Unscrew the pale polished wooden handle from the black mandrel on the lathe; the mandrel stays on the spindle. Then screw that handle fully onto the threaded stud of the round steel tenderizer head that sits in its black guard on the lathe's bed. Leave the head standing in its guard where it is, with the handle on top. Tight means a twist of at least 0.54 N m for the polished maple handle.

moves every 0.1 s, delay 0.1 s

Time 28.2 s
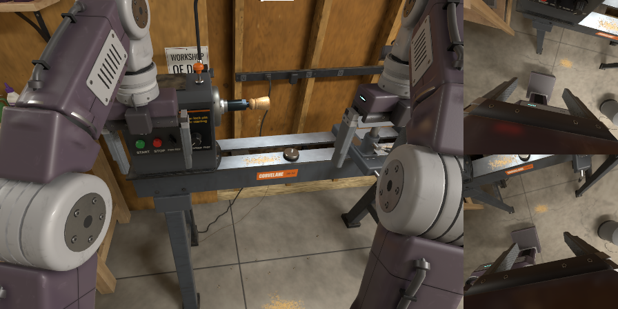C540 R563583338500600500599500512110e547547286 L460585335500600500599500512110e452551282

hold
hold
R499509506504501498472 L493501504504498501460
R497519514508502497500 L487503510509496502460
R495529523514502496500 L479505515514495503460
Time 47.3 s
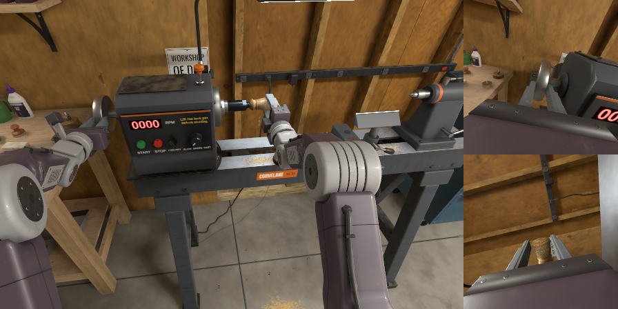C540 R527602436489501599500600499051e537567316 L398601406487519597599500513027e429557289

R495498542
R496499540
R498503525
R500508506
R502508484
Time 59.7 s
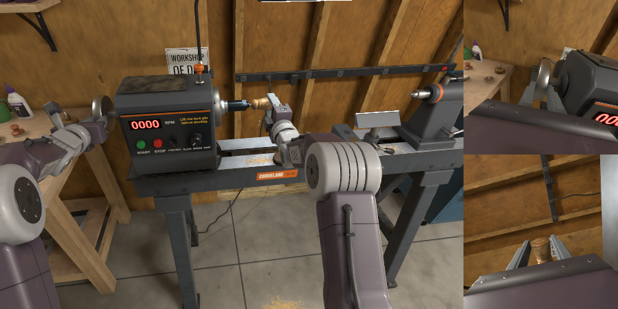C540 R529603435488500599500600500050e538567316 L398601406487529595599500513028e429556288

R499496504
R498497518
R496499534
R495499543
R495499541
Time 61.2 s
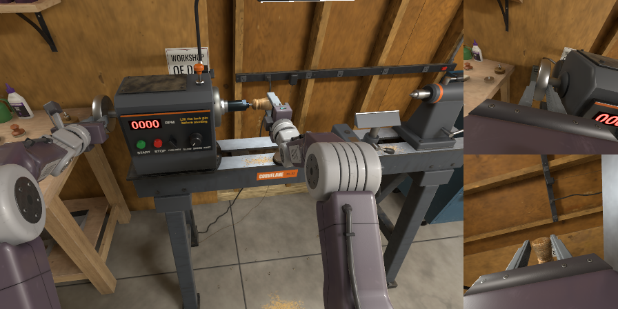C540 R529602440488500599500600500050e538568317 L398601406487529595599500513028e430556288

R495499543
R495499540
R497504525
R499509506
R502508484
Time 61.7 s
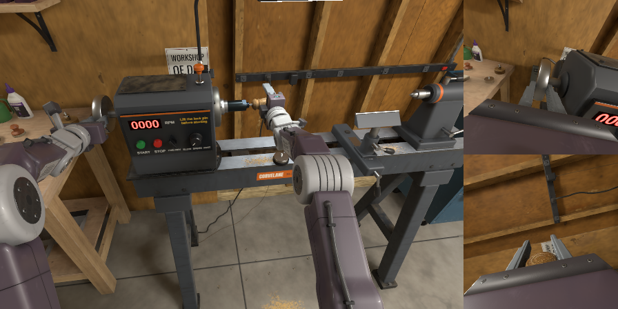C540 R527604453488500599500600500050e537582325 L398601405488529595599500513028e429556288

R504504467
R506504459
R506503461
R504498475
R502494494
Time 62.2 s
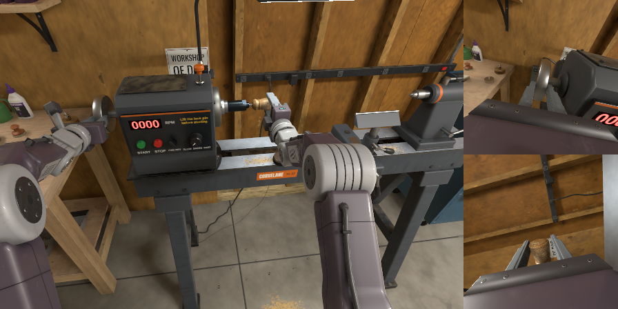C540 R529603436488500599500600500050e538568316 L398601406488529595599500513028e429556288

R499494520
R496499537
R497504529
R499509508
R502508481
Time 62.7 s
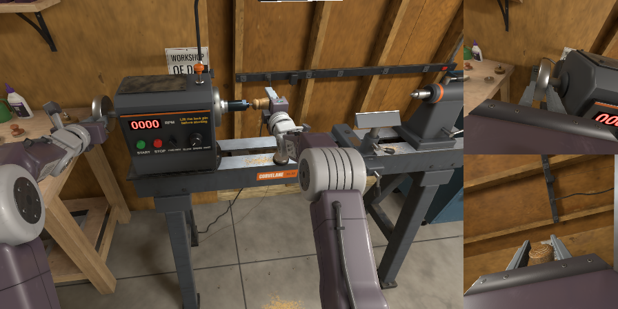C540 R528604444488500599500600500051e538575321 L398601406488529595599500513028e429556288

R504504465
R504501472
R502499489
hold
R500499501
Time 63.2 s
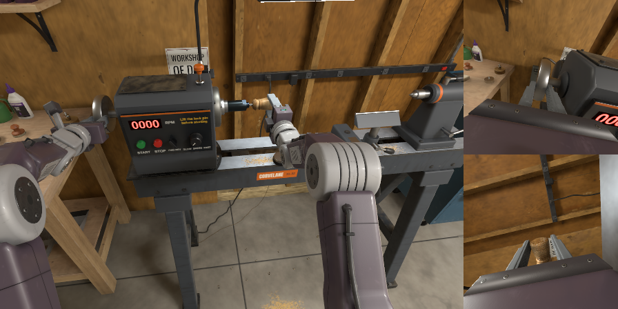C540 R529603435488500599500600500050e538567316 L398601406488529595599500513028e429556288

hold
hold
hold
R501497501
R501495503
R499496513
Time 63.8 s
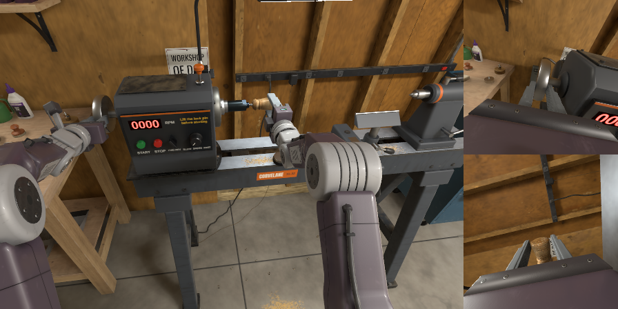C540 R529602435488500599500600500050e538567315 L398601406488529595599500513028e429556288

R498499522
R498504518500499500500
R499508506
R501508489500500500500
R503503479
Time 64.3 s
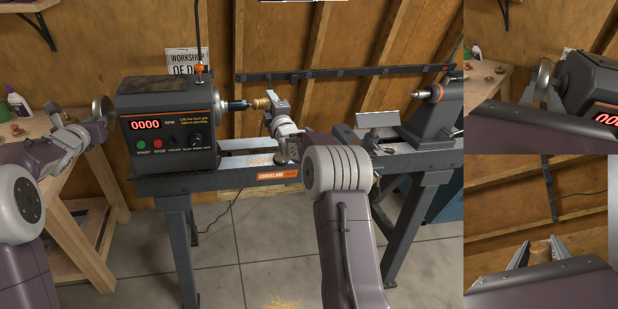C540 R529604440487500599500600500050e538570318 L398601406488529595599500513028e429556288

R502501484
R501499494499500500522
R501498500495502499500
R501499501490504498500
R500500501483504498500
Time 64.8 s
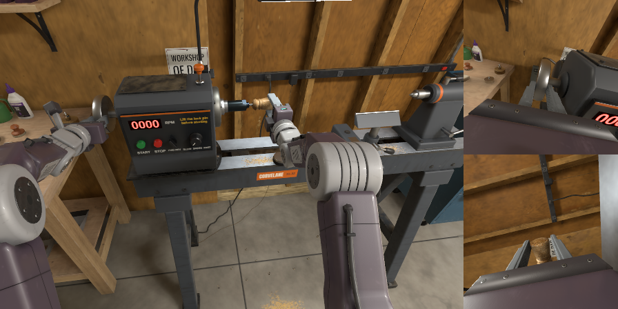C540 R530603435490507599501600493072e538565314 L398601406487529595599500513028e429556288

R500502501478503497500
R499501500478501497500
R500501500484501498500
R502501500
hold
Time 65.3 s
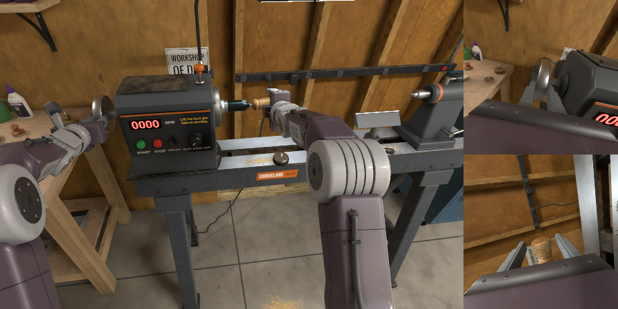C540 R530603435494535593504594465072e537562311 L398601406487529595599500513028e430556288

hold
hold
R501502502492502498500
R502503502485503496500
R501503502485497499500
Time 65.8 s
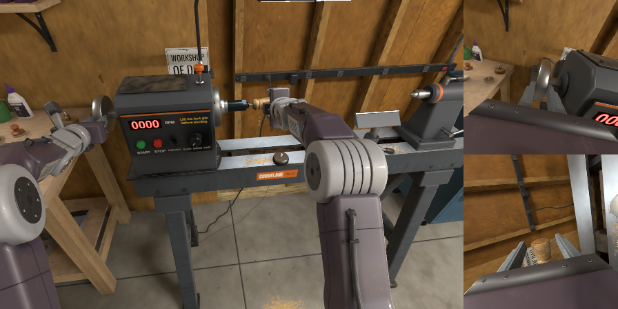C540 R530604436497548588506588453072e536564312 L398601406487529595599500513028e430556288

R499503503489491504500
R497503505494486508500
R496504506497483510490
R495503507499482511500
R494502507500482511500
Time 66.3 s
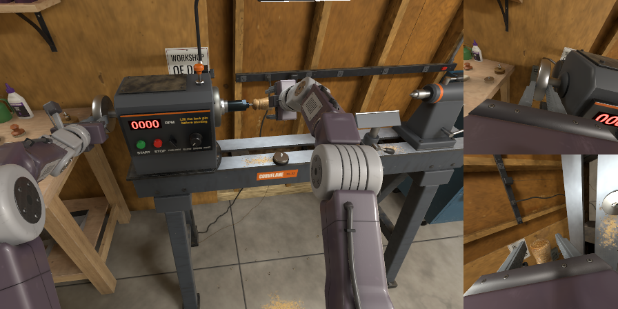C540 R528605438471553580507584446062e544574320 L398601406488529595599500513028e429556288

R496502505501485509460
R498502502501492505460
R500501502500498502490
R500501502500500500490
R499500503503500501490
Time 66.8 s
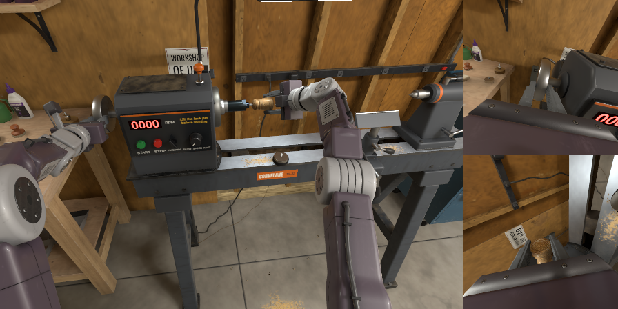C540 R527606438456550575507585448043e548585326 L398601406488529595599500513028e429556288

R499499503509500502500
R499498503515500502500
R499497503519501503500 L502502504
R499497503522501503500
R499496503525501503500
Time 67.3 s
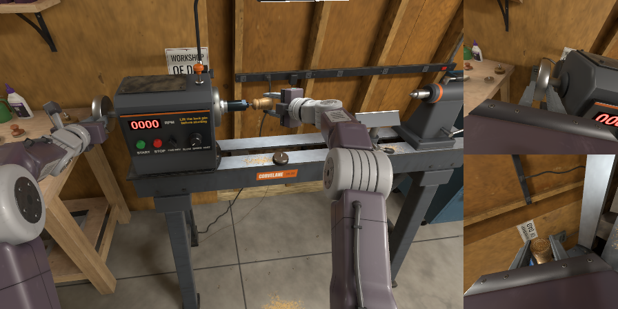C540 R527604439453524585504597475043e549574320 L397601406487529595599500513028e429556288

R500496503528501504500
R500495503529501504500
R501495502529501503500
R502495502529501503500 L501502504
R502495501529501503500
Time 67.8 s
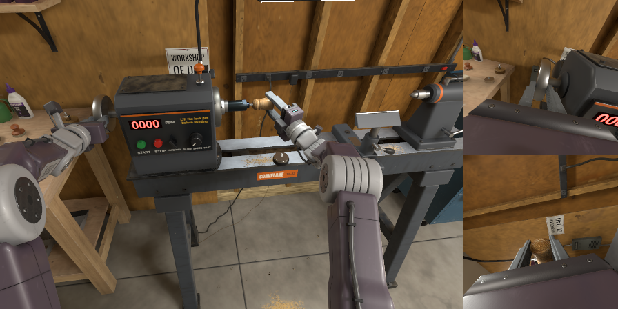C540 R527601439454474585496596527043e550587327 L398601406488529595599500513028e430556288

R503496501525501503500
R503497501520501502500
R504498502518501502500
R500500499514500502500
hold
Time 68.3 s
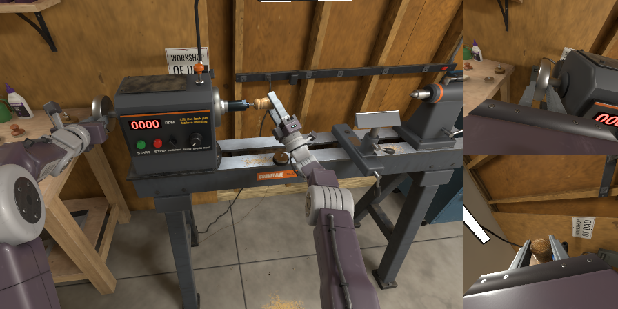C540 R528599438457442569493579562043e549617332 L398601405488529595599500513028e429556287

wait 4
L502502504
R498501501
hold
hold
R503501503494500499500 L502502504500501500523
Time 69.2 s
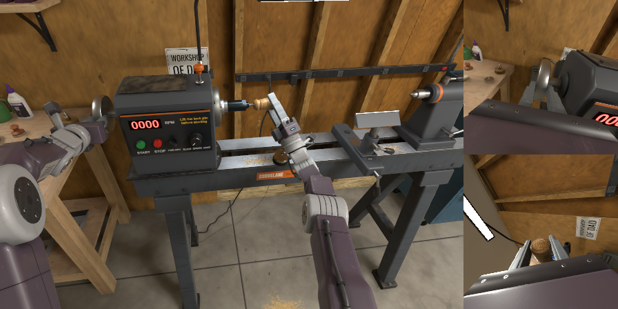C540 R528600438457442570493579561043e549618332 L398601406487529595599500513028e429556288

R508503503490500497500 L502501502
R508504500493500493500 L503499492
R504506496499499488500 L505495479
R502508490503498481500 L506487462500500500500
R503510486505498475500 L510485452500501500526
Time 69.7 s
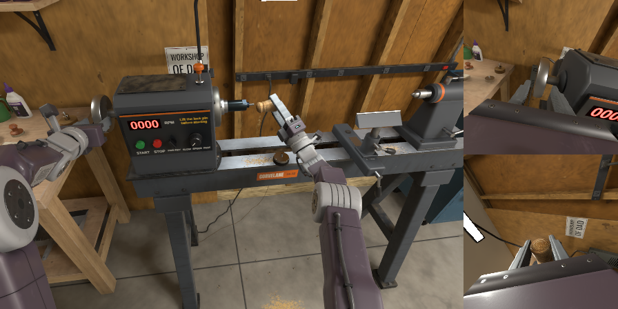C540 R531603436448455573507583556043e554607329 L399599397488529595599500513051e432551279

R503513485505498472500 L527496457500506500500
R503514487505498472500 L545510469499511500500
R503516489505498472500 L555518480499512500500
R504516489505498472500 L559520486499512500500
R504515488506498472500 L560519489499512500500
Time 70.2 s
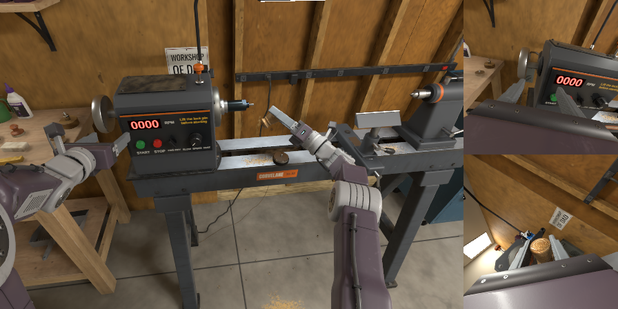C540 R532611431429481567543564564043e562604327 L421603382502529596600501498077e438546269

R504514487506498471500 L560519492499512500500
R504515487505498471500 L560519495500511499500
R504515488505498472500 L560520497500511499500
R505516488505498472500 L560520500500511500500
R506516488505498472500 L560520502499510500500
